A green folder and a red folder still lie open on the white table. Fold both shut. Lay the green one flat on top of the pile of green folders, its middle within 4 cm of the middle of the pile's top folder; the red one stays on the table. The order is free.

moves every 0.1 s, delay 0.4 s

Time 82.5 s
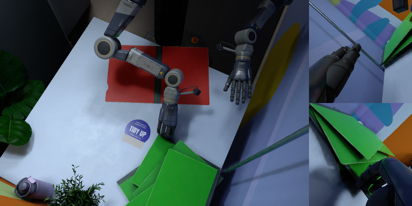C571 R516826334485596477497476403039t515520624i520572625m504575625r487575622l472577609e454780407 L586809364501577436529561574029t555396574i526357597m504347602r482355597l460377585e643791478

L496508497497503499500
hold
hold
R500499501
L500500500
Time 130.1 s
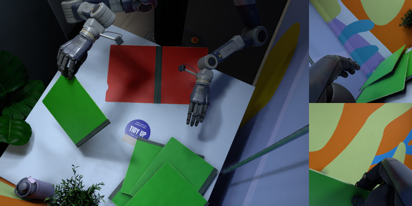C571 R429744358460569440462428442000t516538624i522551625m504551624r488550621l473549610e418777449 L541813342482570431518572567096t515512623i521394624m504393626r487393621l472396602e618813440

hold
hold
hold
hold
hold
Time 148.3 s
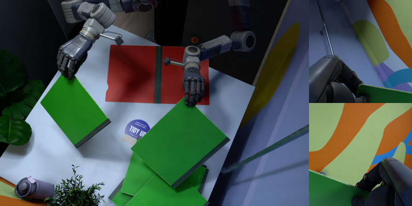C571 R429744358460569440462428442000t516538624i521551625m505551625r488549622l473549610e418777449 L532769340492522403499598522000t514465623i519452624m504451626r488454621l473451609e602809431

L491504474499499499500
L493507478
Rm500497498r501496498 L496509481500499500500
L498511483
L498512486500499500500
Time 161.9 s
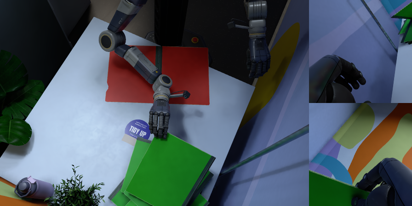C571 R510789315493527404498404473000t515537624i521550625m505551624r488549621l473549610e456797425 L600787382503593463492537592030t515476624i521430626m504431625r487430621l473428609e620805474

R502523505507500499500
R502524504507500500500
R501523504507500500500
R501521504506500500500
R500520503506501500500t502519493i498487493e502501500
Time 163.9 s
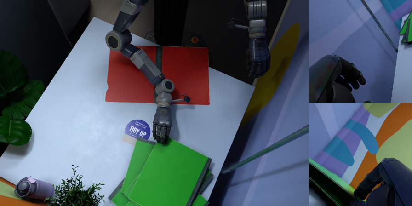C571 R513827319492555417499417445004t515533625i517551625m504553625r487549621l473549610e462802429 L600787382503593463492537592030t515476624i521430626m504431625r487430621l473428609e620805474

R499507500506501499500t500499500i499502500m500502500r500502500l500503500
R499505500t500499499i499505500m500503499r500503500l500504500
R499502501503500500500t500498499i499505500m500504500r500504500l500505500
R500500501503500500500t500490499i500515499m500509500r500517500l499518500
Rt500480499i500524500m500521501r500526500l500525500
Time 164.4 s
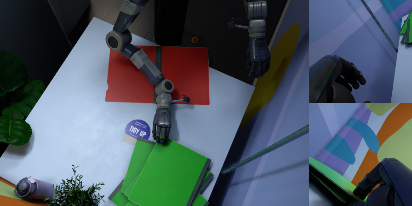C571 R513829319492558419499418442010t515529626i518554626m504554625r487551622l473550610e462802429 L600787382503593463492537592030t515476624i521430626m504431625r487430621l473428609e620805474

Rt500478499i502523499m500524500l499525501
R500499501t500480499m500518500l500515500
R500500502t500479500i503507500m500509500r500509500l501509499
R501500504t500479499i502503500l501506499
R501501508t500479499
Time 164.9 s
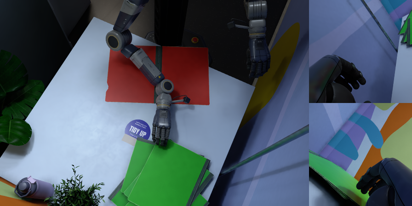C571 R512830319492561421498421439036t515521624i517573626m504571626r487572622l472572610e463802430 L600787382503593463492537592030t515476624i521430626m504431625r487430621l473428609e620805474

R501501512t500480499m500501500
R502501515t499480499
R502499518501500500500t499481499
R502497521502500500500t499481498
R502492523503500500500e495503517
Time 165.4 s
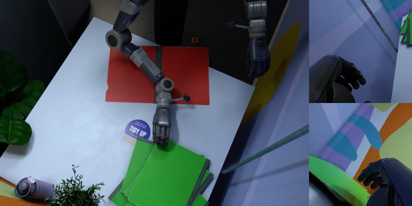C571 R513828320492561421498421439057t516511624i520584625m504584626r487584622l472587610e462803431 L600787382503593463492537592030t515476624i521430626m504431625r487430621l473428609e620805474

R502488524503500500500
R502483523502500500500
R501480520502500500500t501508501
R500487513t501516502
Rt500516502
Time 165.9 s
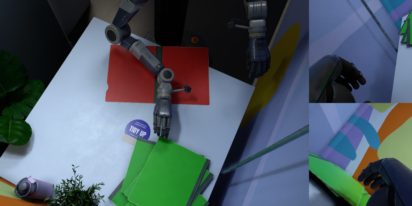C571 R514825331492564423498423436074t514496623i521584625m504584625r487584622l472587610e461805440 L600787382503593463492537592030t515476624i521430626m504431625r487430621l473428609e620806474

hold
Rt500504500
hold
R500499501
hold
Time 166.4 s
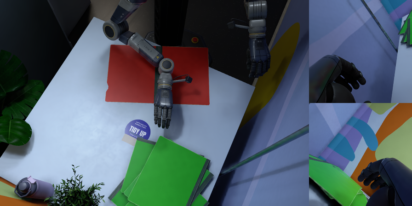C571 R514819338492566425498425434063t515507624i521584625m504584625r487584622l472587610e458805445 L600787382503593463492537592030t515476624i521430626m504431625r487430621l473428609e620805474

R499499500
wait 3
R503494504500503498500
R507488509499507495500
R514481516499511492500
R518476524499514488500
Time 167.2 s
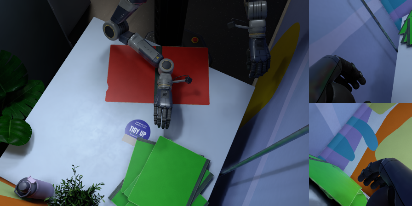C571 R514819337492566425498425434060t515509624i521584625m504584625r487584622l472587610e458805445 L600787382503593463492537592030t515476624i521430626m504431625r487430621l473428609e620805474

R520475533500515486500
R520477538501514484500
R519482543501512484500
R519487547502510486500
R518491549502507488500
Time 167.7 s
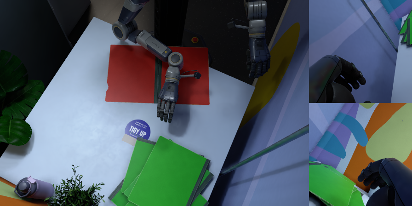C571 R518813342489566426482425436060t515509624i521584625m504584625r487584622l472587610e470810449 L600787382503593463492537592030t515476624i521430626m504431625r487430621l473428609e620805474

R518495550502504489500
R518500550502502491500
R518503551503500494500
R517506551502498497500
R516508548502496499500
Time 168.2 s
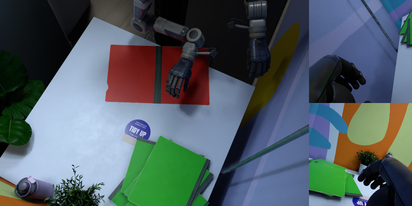C571 R531803368493571430446438443060t515509624i521584625m504584625r487584622l473587610e488813460 L600787382503593463492537592030t515476624i521430626m504431625r487430621l473428609e620805474

R512507534502496501500
R506505520
R504504512500498502500
R504503511500498502500
R503503511501498501500
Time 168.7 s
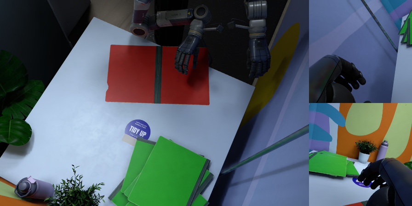C571 R541805396501574433441446440060t515509624i521584625m504584625r487584622l473587610e486813456 L600787382503593463492537592030t515476624i521430626m504431625r487430621l473428609e620805474

R504503511501498501500
R504503511500498501500
R504502512500498501500
R504503513500498501500e501499508
R505507519501496503500e499499516
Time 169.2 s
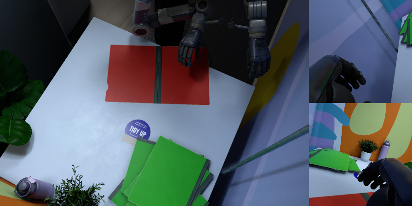C571 R544807404501575434444446437060t515509624i521584625m504584625r487584622l473587610e486813456 L600787382503593463492537592030t515476624i521430626m504431625r487430621l473428609e620805474

R508511527501494506500e497498523
R509512530501493507500e497497529
R511514533501492509500e496495535
R514519540501488513500e494491542
R514521542500487515500e493488542
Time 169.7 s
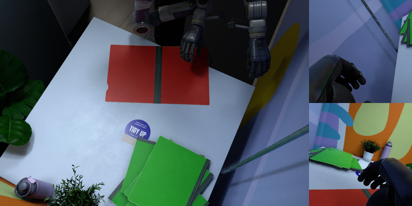C571 R547809411502576435449445434060t515509624i521584625m504584625r487584622l473587610e487813460 L600787382503593463492537592030t515476624i521430626m504431625r487430621l473428609e620805474

R513520539500487515500e494487537
R510517530501489512500e496488530
R507512520501492508500e497489523
R504506511500496505500e499493514
Re500497505
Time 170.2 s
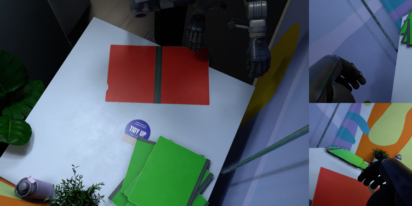C571 R554819431498577436475437426060t515509624i521584625m504584625r487584622l473587610e484809480 L600787382503593463492537592030t515476624i521430626m504431625r487430621l473428609e620805474

hold
hold
R499500500
hold
hold
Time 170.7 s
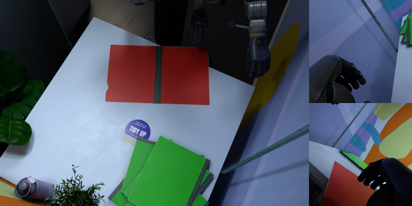C571 R557824441494576436494436424060t515509624i521584625m504584625r487584622l473587610e483804491 L600787382503593463492537592030t515476624i521430626m504431625r487430621l473428609e620805474

R498501500
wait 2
Rt500501500i500499500m500499500r500499500l500501500
R500501502498500500500t500505500i500495500m500495500r500495500l500496500
R500504503495499500500l500497500
R499509504492499500500t500505500i500495500m500495500r500495500
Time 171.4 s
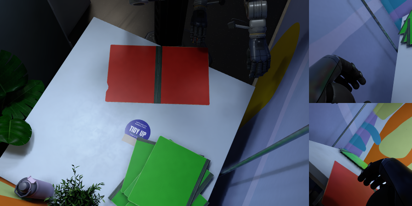C571 R557825440494577436494436424060t515509624i521584625m504584625r487584622l473587610e483804491 L600787382503593463492537592030t515476624i521430626m504431625r487430621l473428609e620805474

R499512505489500501500t500504500i500495500m500495500r500495500l500498499
R500515506486500501500t500504500i501495500m500495500r500495500l500497499e508505493
R500517506484500501500t500504500i501495500m500495500r500495500l500497500e511505493
R499517505484500501500t500504500i500495500m500495500r500495500l500495500e513503496
R499516504485500501500t500504500i500495500m500495500r500495500l500494500e515501497
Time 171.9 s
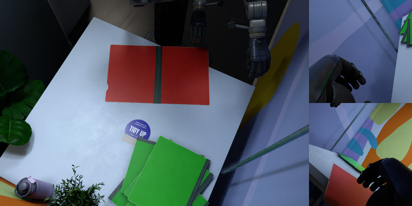C571 R557827441495572431494430428051t515514624i520579625m504580626r487580622l472584610e483805489 L600787382503593463492537592030t515476624i521430626m504431625r487430621l473428609e620805474

R499513499487500501500t500504500i500496500m500495500r500495500e513500500
R499510493490500501500t500504500i500496500m500495500r500495500l500495500e510499503
R498506486493500500500t500504500i500496500m500495500r500495500l500495500e505499502
R498503481495500500500t500504500i500496500m500495500r500495500l500495500e502499500
R498501480496500500500t500504500i500496500m500495500r500494500l500495500e500501496
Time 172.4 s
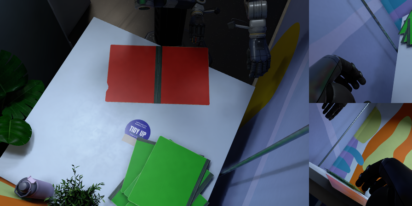C571 R557835443494549413496413452037t515519624i521572625m504572626r487572622l473577609e489807486 L600787382503593463492537592030t515476624i521430626m504431625r487430621l473428609e620805474

R498500482497500500500t500504500i500496500m500495500r500494500l500495500
R498500487t500504500i500496500m500494500r500494500l500495500
R499500493499500500500t500504500i500495500m500494500r500494500l500495500
R499500497t500504500i500495500m500494500r500494500l500495500
Rt500504500i500495500m500494500r500494500l500495500
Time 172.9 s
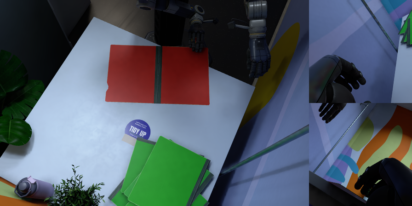C571 R557837435493536407497407464025t515525624i521566625m504564626r487564622l472570609e493807486 L600787382503593463492537592030t515476624i521430626m504431625r487430621l473428609e620805474

Rt499505500i500495500m500494500r500495500l500495500
Rt499505500i500495500m500495499l500495500
Rt500505500i500495500m500499499r500499499l500495500
Rt500505500i500495500m500500499r500499499l500495500
Rt500505500l501496500
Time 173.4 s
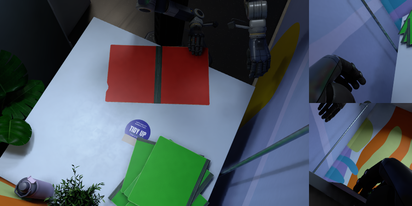C571 R556838430493534406497406466010t516531624i521558625m504555626r487554622l472561609e492808484 L600787382503593463492537592030t515476624i521430626m504431625r487430621l473428609e620805474

Rt500505500i500499499
R499499500t500505498i499495498m500497499l500494500
R496496497500500498500t502514494i499490496m500495497r501498499l500495500
R492492493500500495500t503523490i499485494m500492496r501496499e491500499
R486485487499501491500t503524490i499485494r501496498e486498503
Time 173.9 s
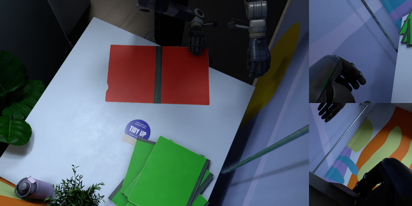C571 R556837430493534406497406466001t515538625i521553626m504554626r487553622l472554609e492808484 L600787382503593463492537592030t515476624i521430626m504431625r487430621l473428609e620805474

R481479481498502488500e481498504
R476476477497502485500e478498500
R472474476497502484500t502524489r500497499e478497499
R471474475496503483500e480496502
R470475476495504483500e485496506
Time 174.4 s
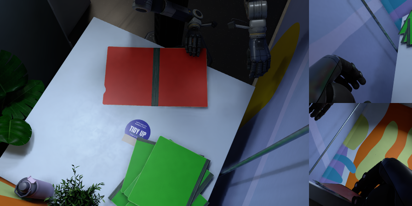C571 R552833426496533406488406467000t515539624i523551625m504552625r488552621l472549609e488808484 L600787382503593463492537592030t515476624i521430626m504431625r487430621l473428609e620805474

R469475476495504484500e488494508
R469476477495504484500
R469477477495504483500
R468478477495504483500
R467478478495505484500
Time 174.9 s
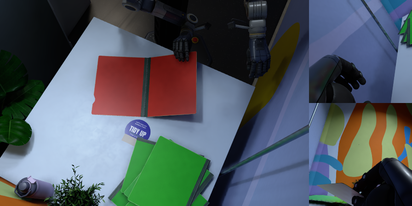C571 R537818412501526404458412476000t516540624i523551625m504552625r487552621l473549609e477806485 L600787382503593463492537592030t515476624i521430626m504431625r487430621l473428609e620805474

R466479479495505484500
R466481479495505483500
R466482479495505483500m501496498r501496498l501499499
R465483479495505483500
R464485480495506482500
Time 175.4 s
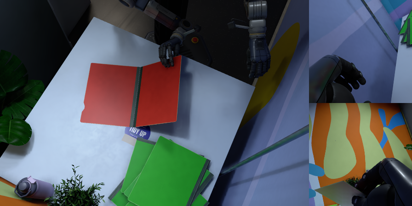C571 R519805398500517401431428488000t516540624i523551625m504552624r487551621l473549609e472803489 L600787382503593463492537592030t515476624i521430626m504431625r487430621l473428609e620805474

R464487481496506482500
R464488482496505483500i496486493r500497499
R465490482495505483500
R465492483496506482500
R465494484496506482500
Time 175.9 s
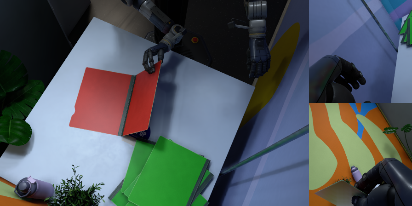C571 R499796386494508401411454502000t516540624i523550625m504552624r488551621l473549609e472802491 L600787382503593463492537592030t515476624i521430626m504431625r487430621l473428609e620805474

R465496484496506482500i499487495
R465499485497506482500e519507494
R466501485498505482500e520507492
R466503486498505482500e517507488
R467505487498505482500
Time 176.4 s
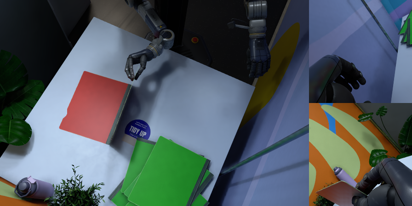C571 R479790377485503401402486514000t515540624i520551625m504552624r487551621l473549609e477804490 L600787382503593463492537592030t515476624i521430626m504431625r487430621l473428609e620805474

R468507488498505482500t502522490i500486493r501496498l499500500
R469507489499505483500
R469508491499505483500
R470510492499505482500
R472512492499505482500i501485494m500497499r500498499
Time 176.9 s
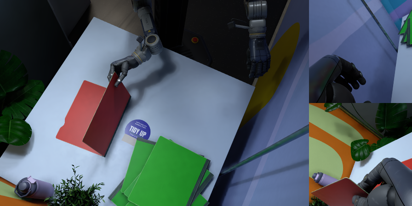C571 R460791369477504403405521524000t515540623i519551626m504552625r487551621l473549609e486808484 L600787382503593463492537592030t515476624i521430626m504431625r487430621l473428609e620805474

R473514493499505482500
R474516494500504482500
R475517496500504481500
R477518497500504481500
R479520498500503482500
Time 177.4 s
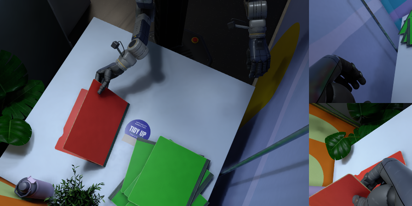C571 R443797363469511405420551532000t515541623i521552626m504552625r488550621l472549609e492811472 L600787382503593463492537592030t515476624i521430626m504431625r487430621l473428609e620805474

R481520499500503484500t500521491i496484493l501499500
R484517499500503485500
R489512499500502489500
R493507500500501493500
R496503501
